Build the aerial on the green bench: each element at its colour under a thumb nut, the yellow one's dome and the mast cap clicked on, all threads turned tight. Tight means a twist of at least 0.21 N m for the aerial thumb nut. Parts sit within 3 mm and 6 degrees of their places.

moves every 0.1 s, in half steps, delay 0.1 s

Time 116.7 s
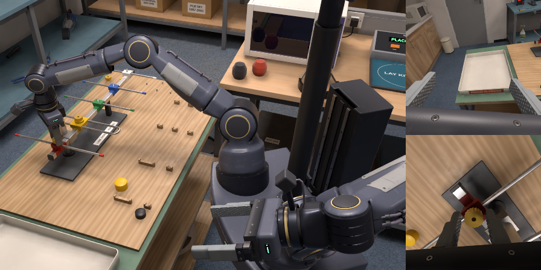C538 R384707504500600500428500570037e460630512 L502637359407531518527527593110e623618390

R502498499500382500500
R503498501500384500500
R503498501500384500500e500512519
R503498501500384500500
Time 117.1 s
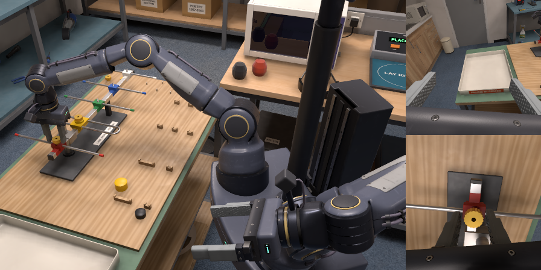C538 R384707504500600500400500504037e460631514 L502637359407531518527527593110e623618390

R502498499500384500500
R502498499500382500500
R502498499500384500500
R503498501500384500500e500512514
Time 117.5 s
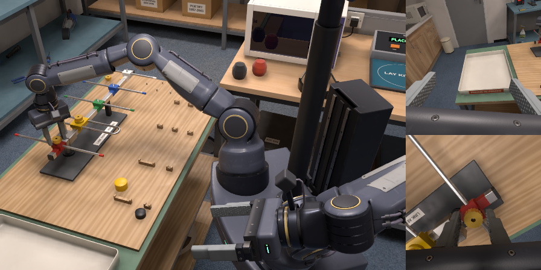C538 R384707504500600500430500428037e460633517 L502637359407531519527527593110e623618390

R503498501500382500500
R501498502500382500500
R502498499500384500500
R502498499500382500500e498514511
